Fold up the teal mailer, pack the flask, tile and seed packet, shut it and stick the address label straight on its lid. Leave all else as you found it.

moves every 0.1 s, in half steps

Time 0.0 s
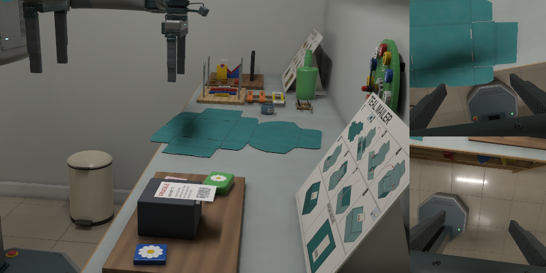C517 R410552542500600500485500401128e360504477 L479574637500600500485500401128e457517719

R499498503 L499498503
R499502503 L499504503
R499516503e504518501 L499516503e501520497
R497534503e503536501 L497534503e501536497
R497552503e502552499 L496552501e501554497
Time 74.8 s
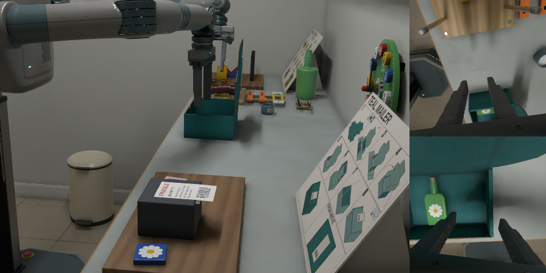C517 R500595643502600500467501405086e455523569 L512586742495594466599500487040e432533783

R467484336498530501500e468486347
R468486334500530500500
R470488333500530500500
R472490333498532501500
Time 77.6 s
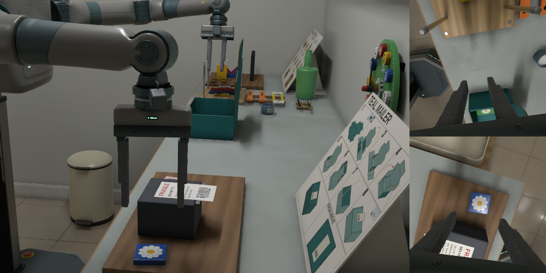C517 R479598452500600493400500498086e397528483 L512586742496594466599500487040e432533783

R496602476
R498580494
hold
hold
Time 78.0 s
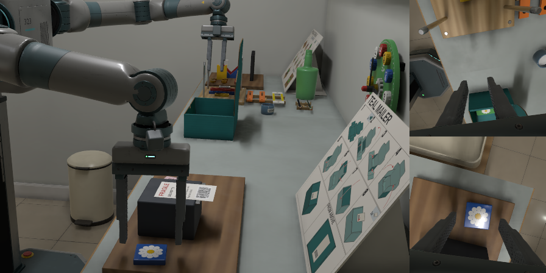C517 R478613449499600492400499500086e399535484 L512586742495594466599500487040e432533783

R499500503
hold
hold
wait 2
R499498504
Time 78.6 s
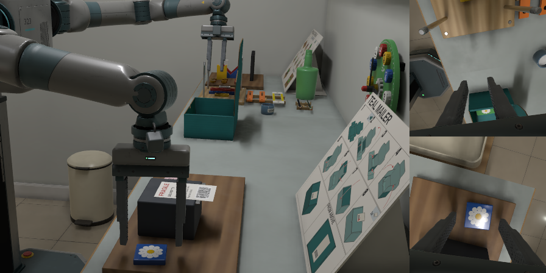C517 R478613449500600492400500500086e399535484 L512586742495594466599500487040e432533783

hold
hold
hold
R497512503500498500486
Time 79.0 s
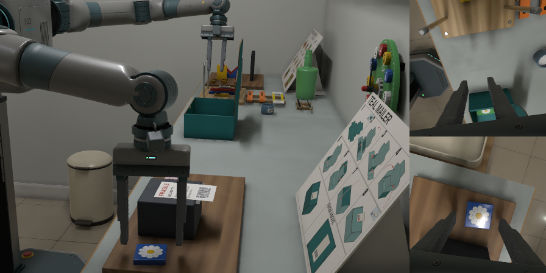C517 R479613449500600491400500500086e399535484 L512586742495594466599500487040e432533783

R495524504
R493532504
R494530502499498498500
R496518501
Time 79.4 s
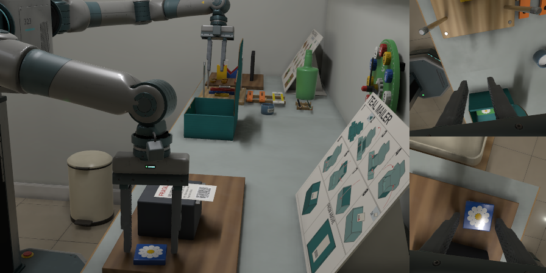C517 R478618450500600491400500499072e398537484 L512586742495594466599500487040e432533783

hold
hold
R498500501
hold
hold
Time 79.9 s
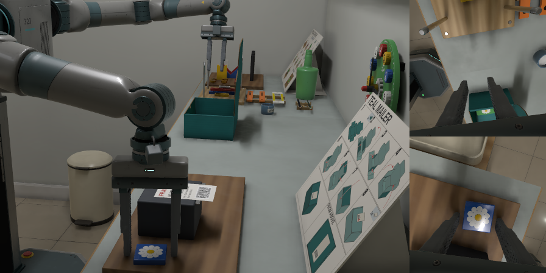C517 R478619450500600491400500498072e398537484 L512586742495594466599500487040e432533783

R498500501500500500479
hold
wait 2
R498496501
R498488501
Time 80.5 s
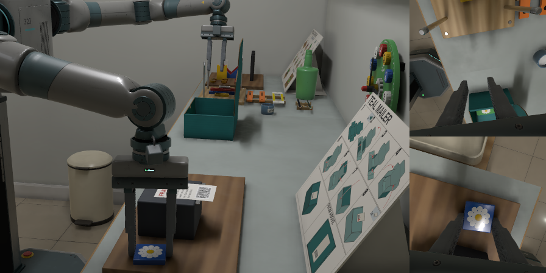C517 R478619450500600491400500498055e398537484 L512586742495594466599500487040e432533783

R499466503
R497432505e500466500 Le506500498
R497400509
R497372511
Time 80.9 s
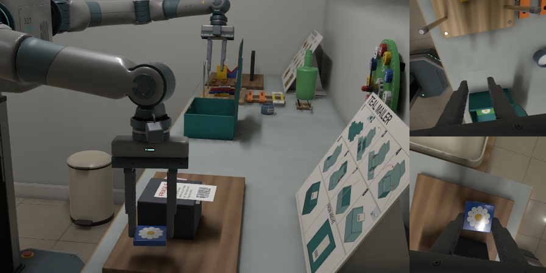C517 R478607451501600491400500498055e397533483 L512586742495594466599500487040e432533783

R495386512
R498426507
R497468503
hold
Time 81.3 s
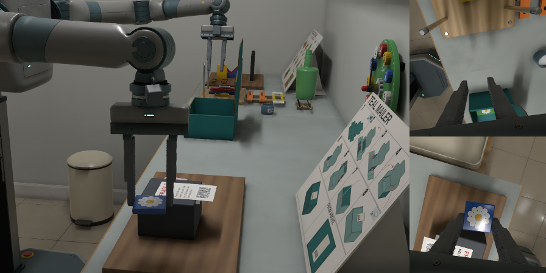C517 R478595452500600491400500498055e396527483 L512586742495594466599500487040e432533783

hold
hold
R503496556500486500500
R509496608500472500500
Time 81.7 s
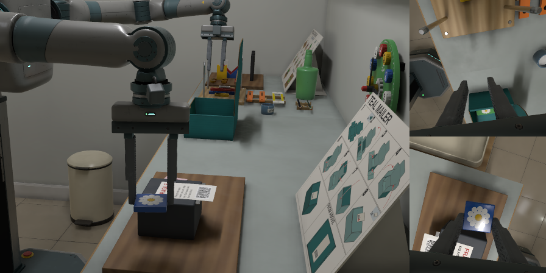C517 R478595456501600491400500494055e395527482 L512586742495594466599500487040e432533783

R515494651500462500500
R512494662502458499500
R513494666503456501500e511492507
R513496666503456501500e528488514
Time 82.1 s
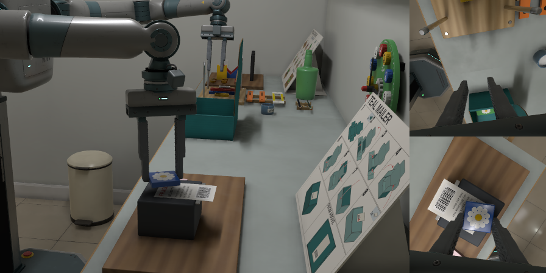C517 R481595483503600491405500470055e393526482 L512586742495594466599500487040e432533783

R513496666503456501500
R513496666503458501500
R513494666502458499500
R513494666502458499500
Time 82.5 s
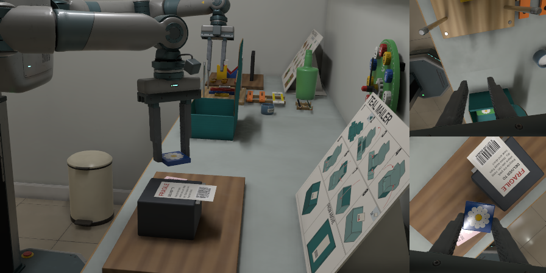C517 R484594511505600492415500447055e400524485 L512586742495594466599500487040e432533783

R513496664502456499500e568492541
R513496664503456501500e575488550
R513496664500456500500e579486557
R513496664500458500500
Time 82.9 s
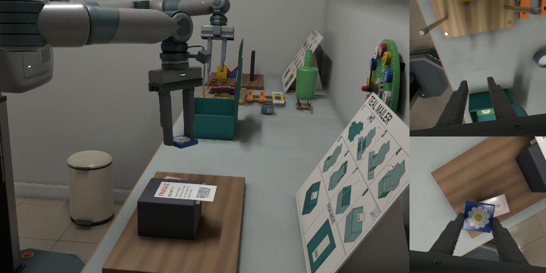C517 R487594539506600494431500427055e411522492 L512586742495594466599500487040e432534783

R513494664500458500500
R514494663502458499500
R514494663502456499500
R514496661502456499500e584494593
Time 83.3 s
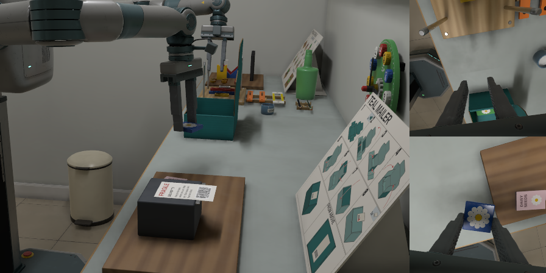C517 R490593567508600495452500412055e426521505 L512586743495594466599500487040e432534783

R512496662502458499500e583490602
R512494662502458499500
R514494661502458499500
R518496660502460499500
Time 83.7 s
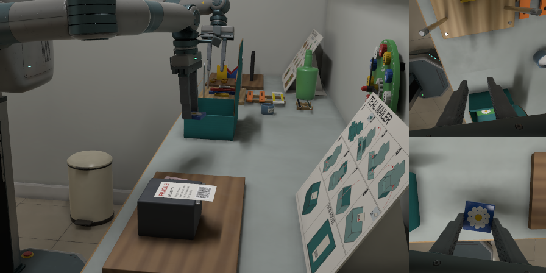C517 R492593595508600498475500403055e439520523 L512586743495594466599500487040e432534783

R530498658502470499500
R541498655502478499500
R554500651
R564500648
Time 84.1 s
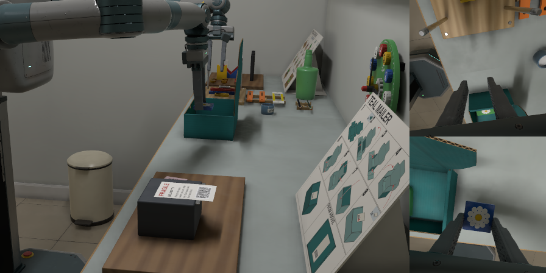C517 R499593619508600499487500401055e450521546 L512586743495594466599500487040e432533783

R570502646
R572504641
R568524627
R561542606
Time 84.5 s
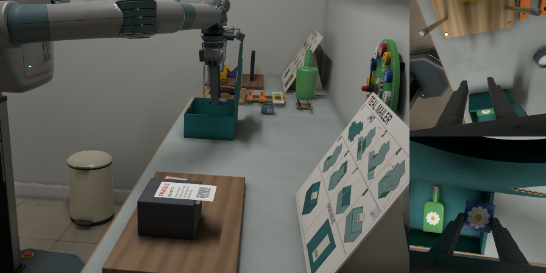C517 R512595646507600499488500401055e456524574 L512586743495594466599500487040e432533784

R540540567
R522522531
hold
R501498496499500498500
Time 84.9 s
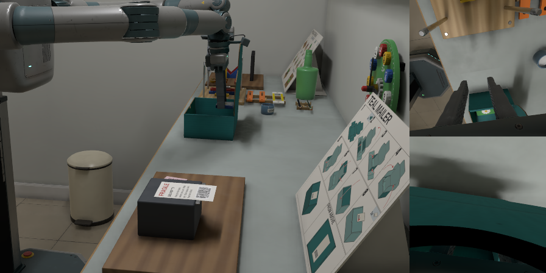C517 R516600652508600499488501401055e456528587 L512586742495594466599500487040e432533783

hold
R497498497
R497522499
R495562497
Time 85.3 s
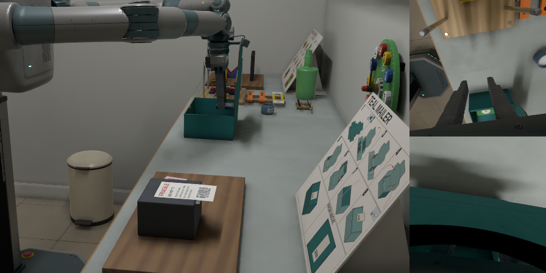C517 R516602652508600499488500401055e456528587 L512586743495594466599500487040e432533783

R494594496
R496606495
R497594497
R497570499
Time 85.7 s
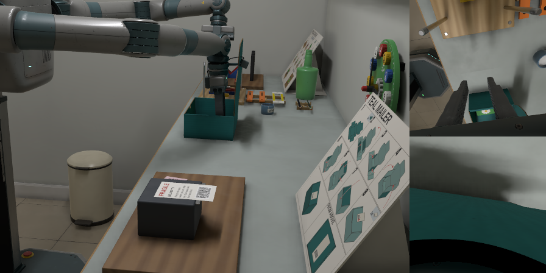C517 R516619652508600499488500401055e456538588 L512586742495594466599500487040e432533783

R496542499
hold
hold
hold
hold
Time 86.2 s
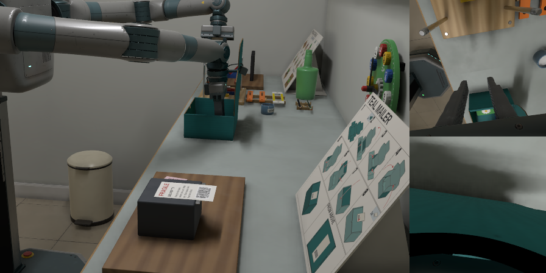C517 R516623652509600499488500401055e456541588 L512586743495594466599500487040e432533784

hold
hold
R497498497
R496498495
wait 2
